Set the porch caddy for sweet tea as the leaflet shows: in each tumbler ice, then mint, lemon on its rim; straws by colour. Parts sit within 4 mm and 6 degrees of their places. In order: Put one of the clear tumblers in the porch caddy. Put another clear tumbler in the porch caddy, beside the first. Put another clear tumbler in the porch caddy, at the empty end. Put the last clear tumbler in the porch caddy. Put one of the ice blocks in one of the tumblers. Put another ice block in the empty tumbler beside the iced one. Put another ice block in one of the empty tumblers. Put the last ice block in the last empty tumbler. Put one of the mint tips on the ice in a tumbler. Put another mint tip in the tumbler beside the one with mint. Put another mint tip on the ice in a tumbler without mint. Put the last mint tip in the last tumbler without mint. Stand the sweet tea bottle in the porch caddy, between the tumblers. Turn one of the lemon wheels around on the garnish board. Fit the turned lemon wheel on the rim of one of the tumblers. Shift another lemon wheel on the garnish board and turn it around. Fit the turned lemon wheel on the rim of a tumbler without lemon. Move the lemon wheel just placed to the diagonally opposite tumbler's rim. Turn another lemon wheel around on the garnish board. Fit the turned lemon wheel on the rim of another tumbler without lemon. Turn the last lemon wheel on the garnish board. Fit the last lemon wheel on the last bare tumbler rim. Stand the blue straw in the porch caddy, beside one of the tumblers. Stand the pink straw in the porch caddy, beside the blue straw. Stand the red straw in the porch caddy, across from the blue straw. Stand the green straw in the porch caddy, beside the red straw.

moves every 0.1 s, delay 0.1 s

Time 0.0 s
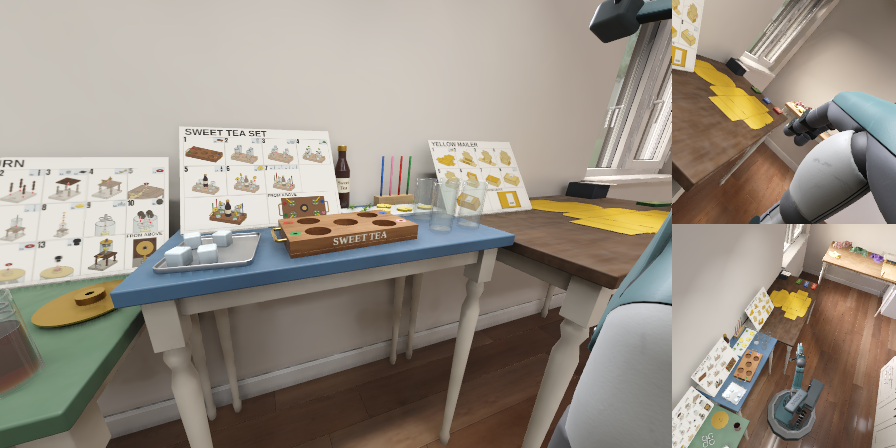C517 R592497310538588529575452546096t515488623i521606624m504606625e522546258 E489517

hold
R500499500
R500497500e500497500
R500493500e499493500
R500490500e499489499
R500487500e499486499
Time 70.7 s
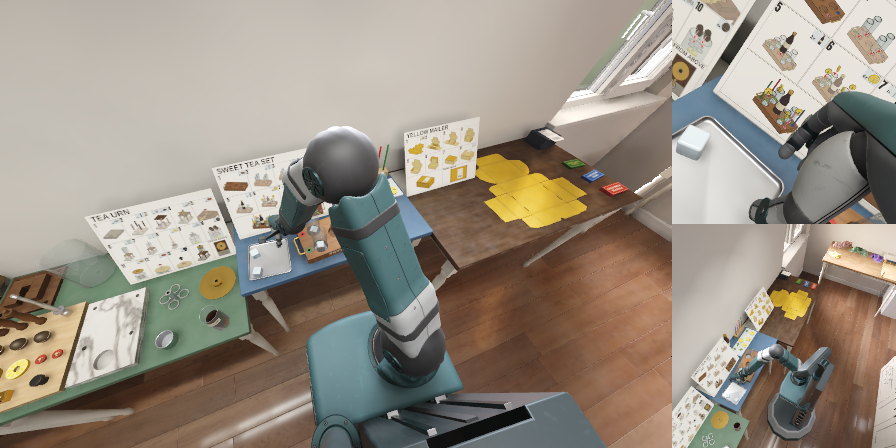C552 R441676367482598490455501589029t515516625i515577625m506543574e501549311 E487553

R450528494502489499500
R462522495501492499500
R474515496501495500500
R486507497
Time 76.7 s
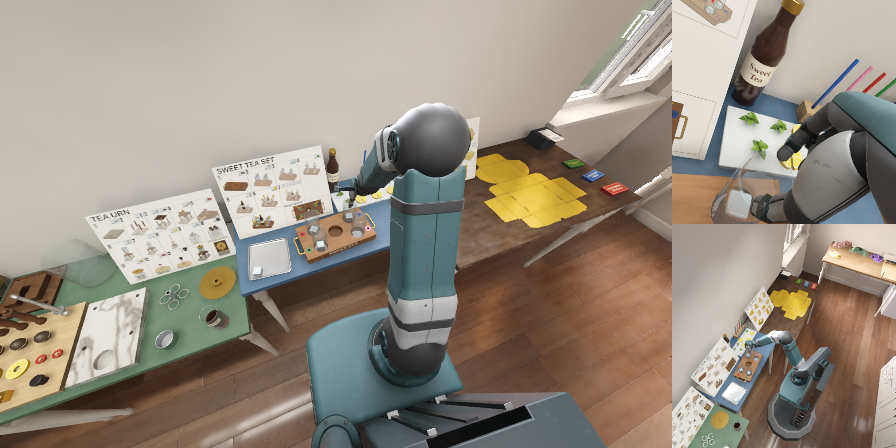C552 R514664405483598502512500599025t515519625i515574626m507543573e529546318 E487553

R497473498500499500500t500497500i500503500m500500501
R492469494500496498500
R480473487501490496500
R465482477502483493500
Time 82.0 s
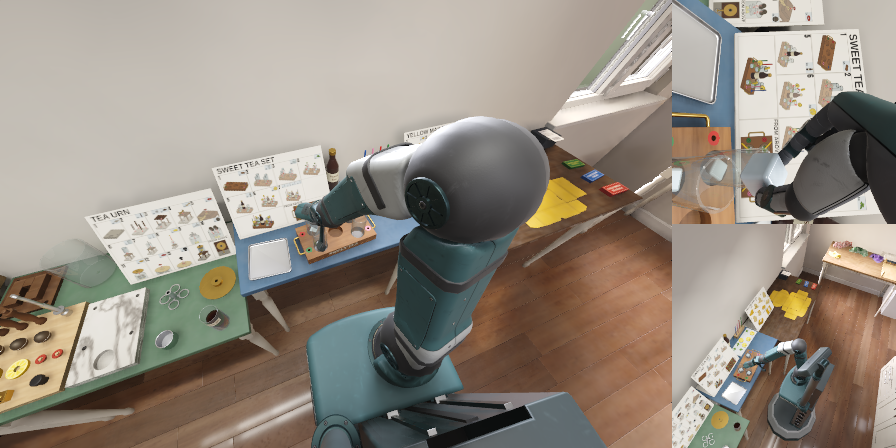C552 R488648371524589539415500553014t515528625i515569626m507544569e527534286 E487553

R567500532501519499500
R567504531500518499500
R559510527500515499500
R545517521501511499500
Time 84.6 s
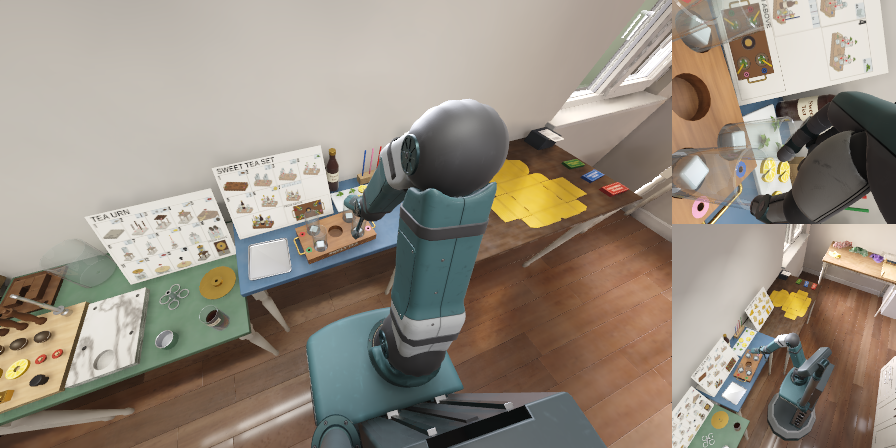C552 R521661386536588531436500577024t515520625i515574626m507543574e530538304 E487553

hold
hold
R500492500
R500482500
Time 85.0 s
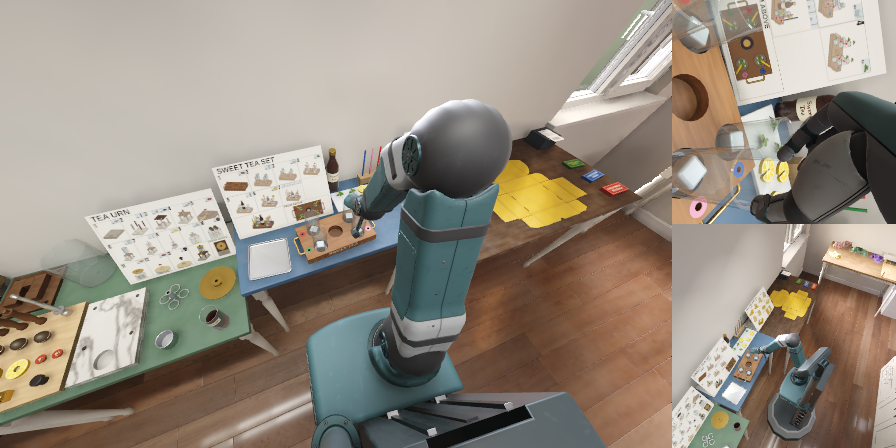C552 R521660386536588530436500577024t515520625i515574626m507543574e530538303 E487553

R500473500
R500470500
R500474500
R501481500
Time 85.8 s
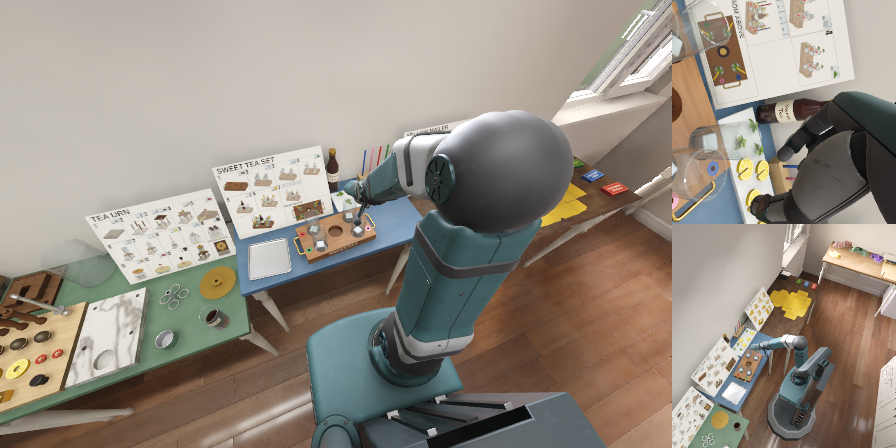C552 R521645386536588530436500577024t515520625i515574626m507543574e532534289 E487553

B498500498
B491500492
B481500482
B470501473
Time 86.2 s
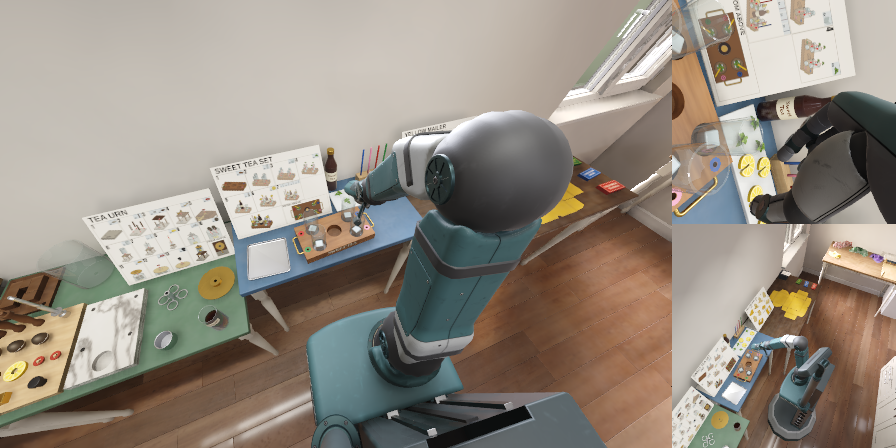C553 R521646386536588530436500577024t515520625i515574626m507543574e532534289 E487553

B461501464
R501499499 B452502457
R501499499500501500500 B445502451
B439503446
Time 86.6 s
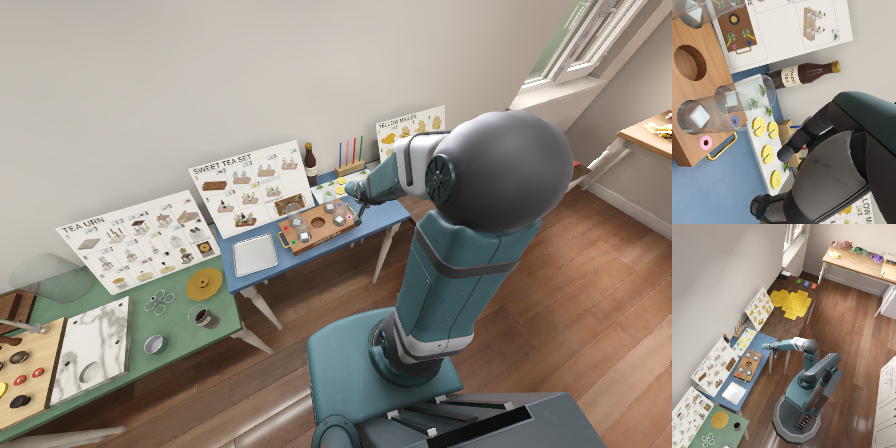C553 R522645386536588530436500577024t515520625i515574626m507543574e531534292 E487553

B435504441
R500500499500500500500 B432504439
B431504439
B430504439
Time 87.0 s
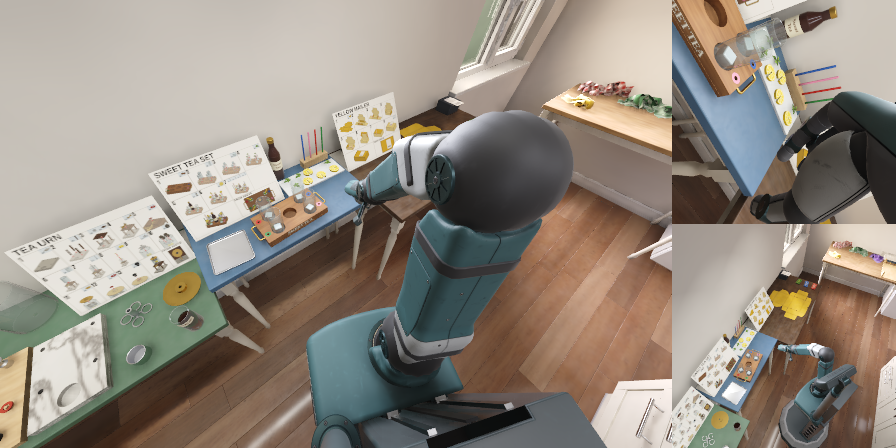C553 R521646386536588530436500577024t515520625i515574626m507543574e530534293 E487553

R500499500 B432504440
B436504443
B442503448
B448503455
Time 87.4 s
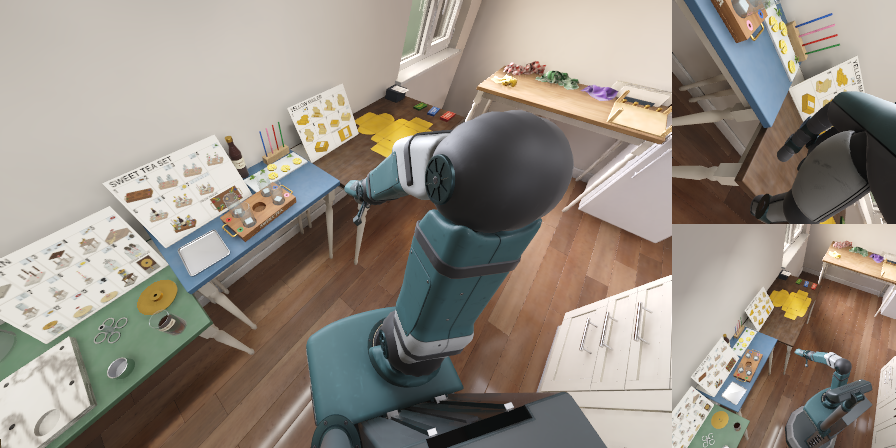C552 R521645386536588530436500577024t515520625i515574626m507543574e530534293 E487553

B455502461
B464502469
R499501501 B474501477
B484501487
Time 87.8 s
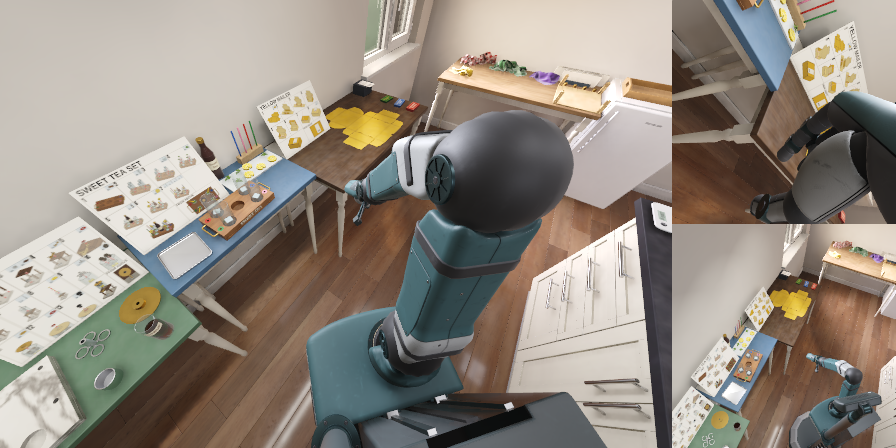C552 R521645386536588530436500577024t515520625i515574626m507543574e531534291 E487553

R499501501
B504501498
B513501498
B522500495
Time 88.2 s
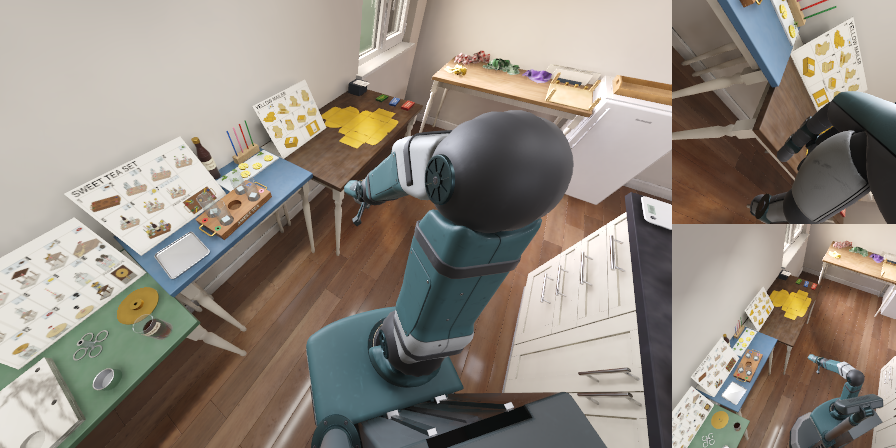C552 R521645386536588530436500577024t515520625i515574626m507543574e532534289 E487553

B530500494
B538500494
B545500494
B552500493
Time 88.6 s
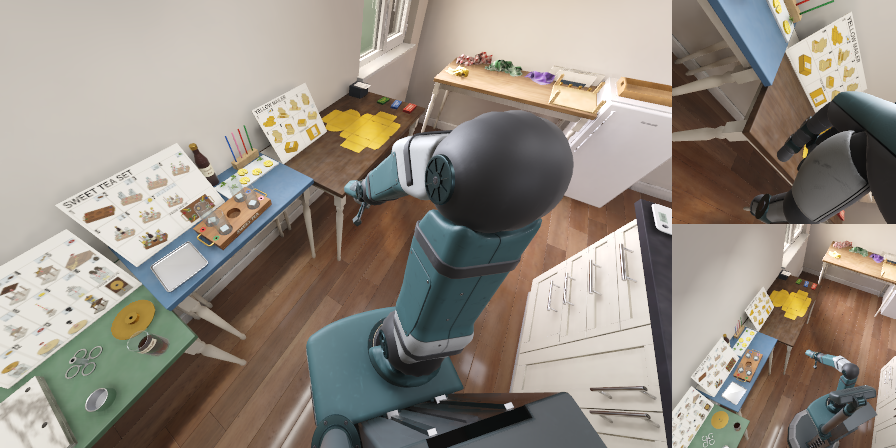C552 R521645386536588530436500577024t515520625i515574626m507543574e532534290 E487553

R500500501 B558500494
B562500495
B566499494
B569499494
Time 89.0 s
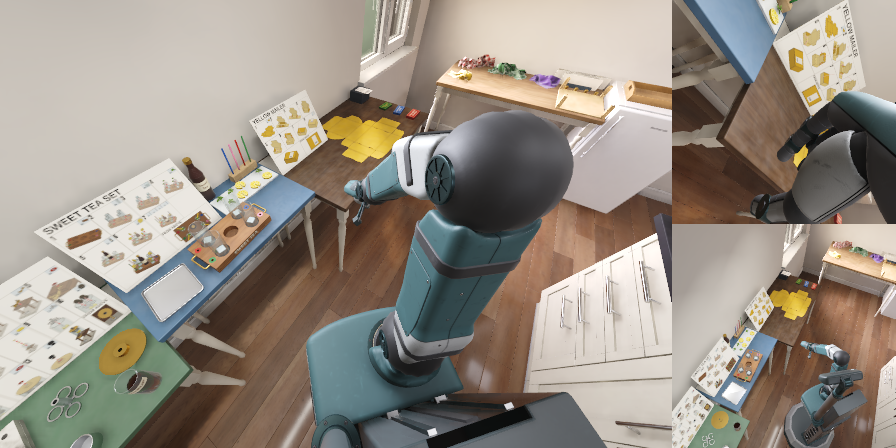C552 R521645386536588530436500577024t515520625i515574626m507543574e532534290 E487553

B572499496
B573499496
B572499496
B571499497
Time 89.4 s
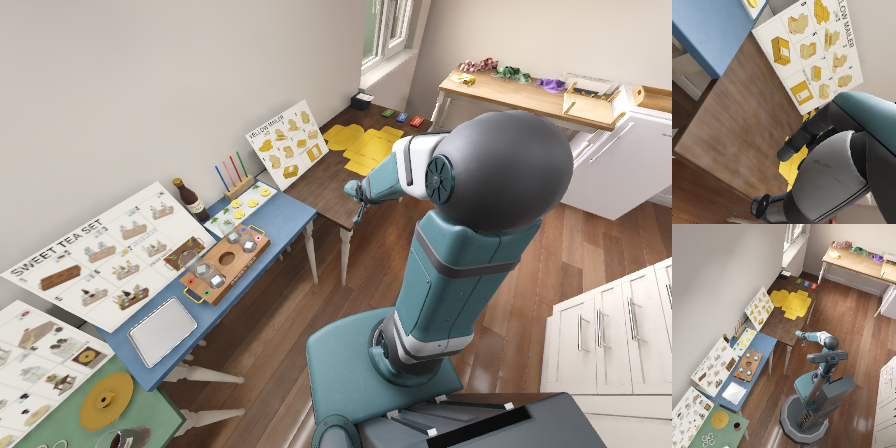C552 R521645386536588530436500577024t515520625i515574626m507543574e533534285 E487553

B569499498
B566500498
B561500498
B555500497
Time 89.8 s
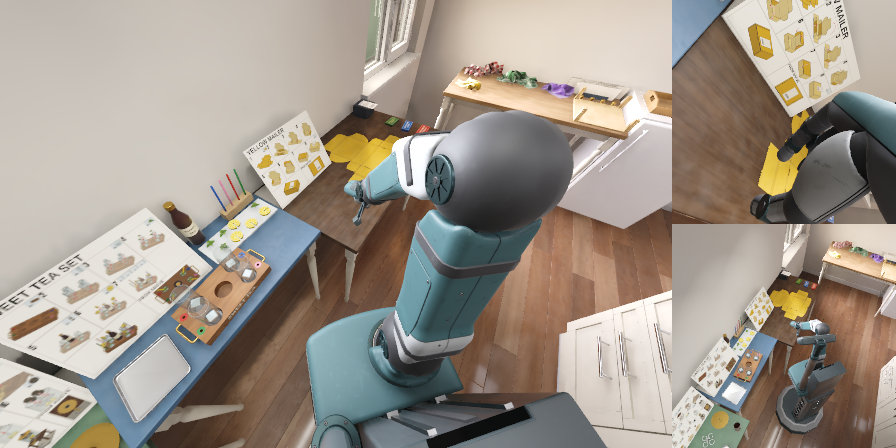C553 R521646386536588530436500577024t515520625i515574626m507543574e532534289 E487553

B549500497
B543500498
B535500498
B527500499
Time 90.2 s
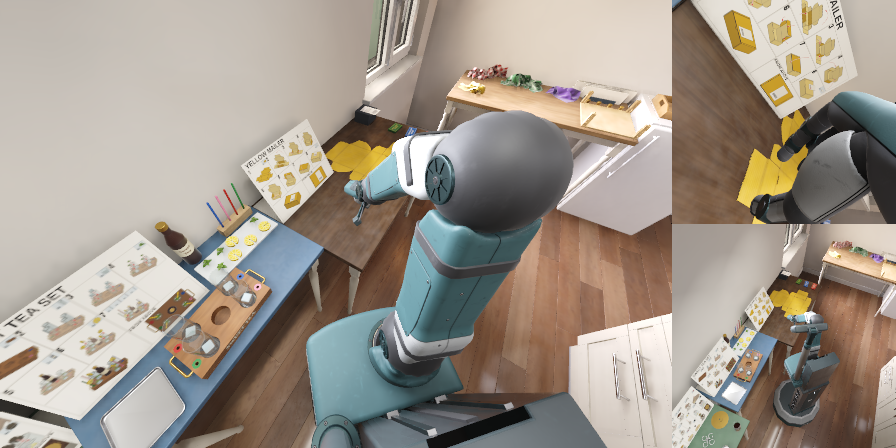C553 R521645386536588530436500577024t515520625i515574626m507543574e532534287 E487553

B519500499
B510500500
hold
hold
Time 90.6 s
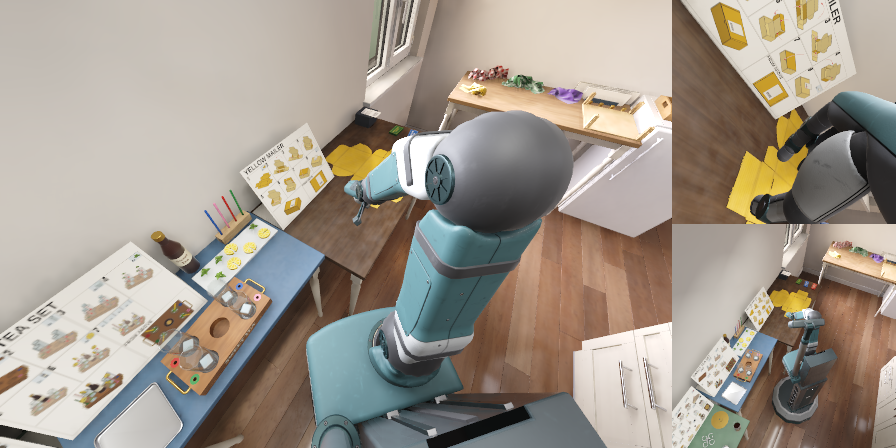C553 R521646386536588530436500577024t515520625i515574626m507543574e532534289 E487553

B500500500 E501500
E516501
E544504
E579507
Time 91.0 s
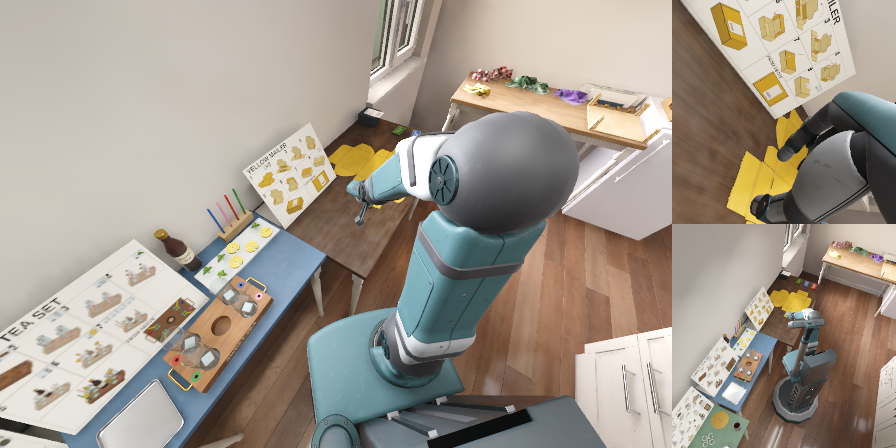C553 R526645385537588529438500579024t515520625i515574626m507543574e534534288 E488553

E611509
E633511
E641511
E635511
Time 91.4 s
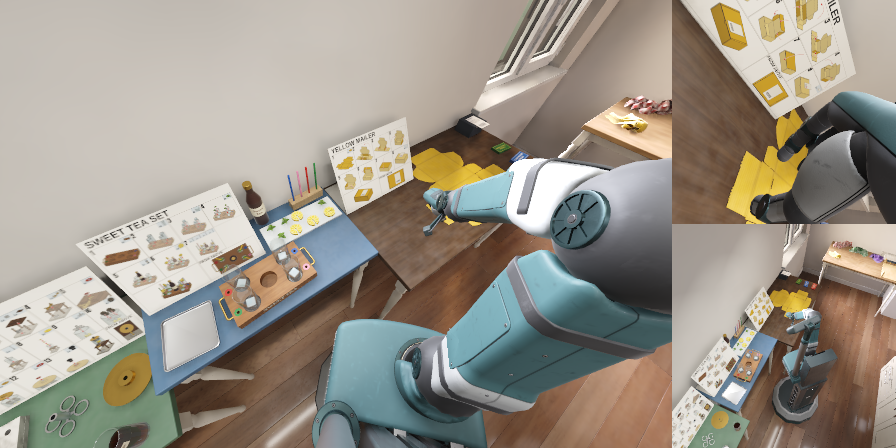C555 R591645358546588509480500598024t515520625i515574626m507543574e554533268 E515555

E615510
E583507
hold
hold
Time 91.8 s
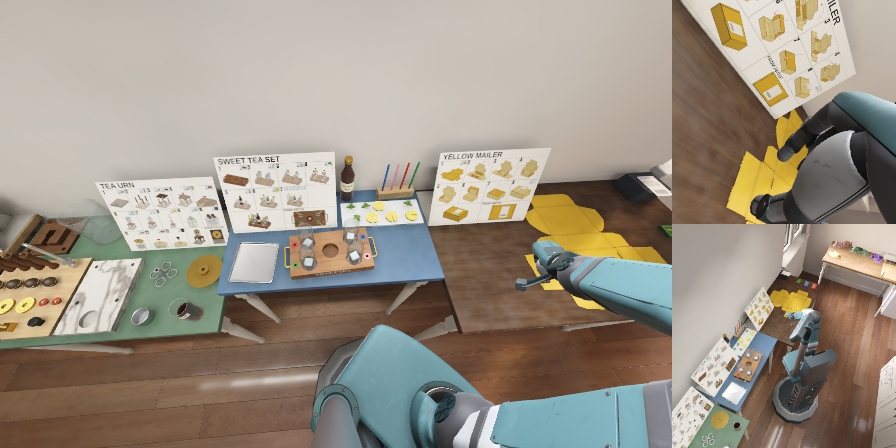C557 R637644303545588487527500596024t515520625i515574626m507543574e564533239 E542557

hold
hold
hold
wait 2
R497491502499499501500t500498500i500501500
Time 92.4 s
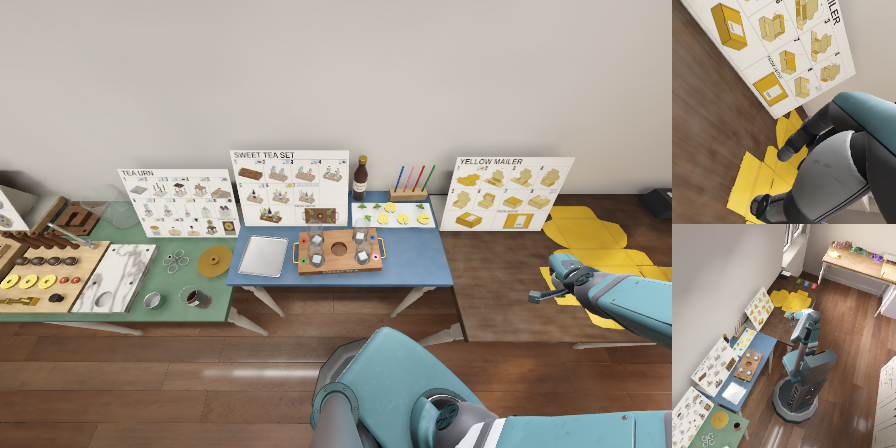C557 R640644297544588486531500595024t515520625i515574626m507543574e564533237 E544557

R492483505499498502500
R481483513497496505500
R471490521495493508500i500501500
R461501530493490510500
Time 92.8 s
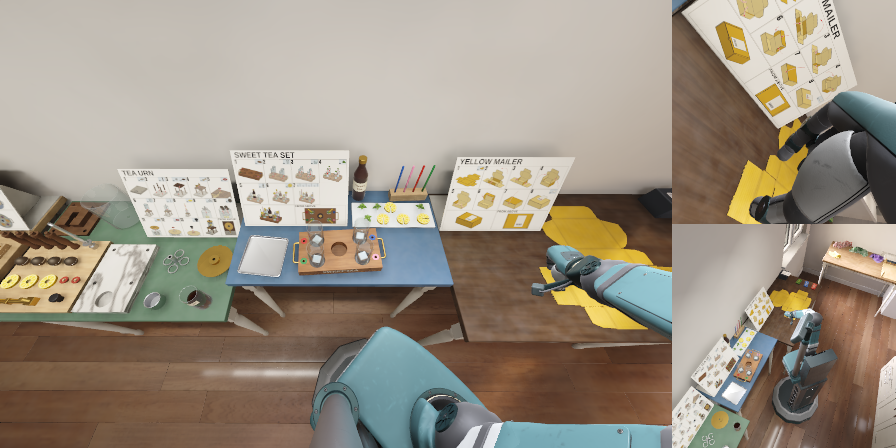C557 R633638302540590484525506597027t515518625i515575626m507543574e559532234 E544557

R454509535491489511500
R450514537490488512500
R448517538489488511500
R447518539488488511500
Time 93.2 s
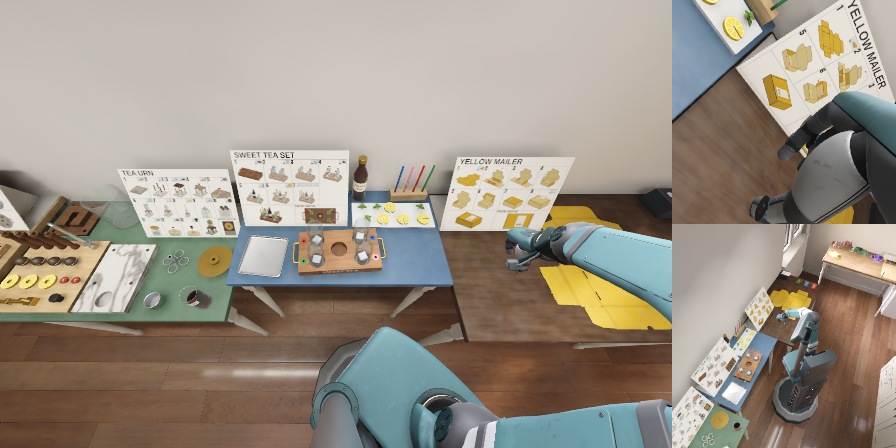C557 R616642314530593478508520598027t515518625i515576626m507543574e561533239 E544557

R446518539488489510500
R446518539487489508500
R447517538487489507500
R450516535488491506500
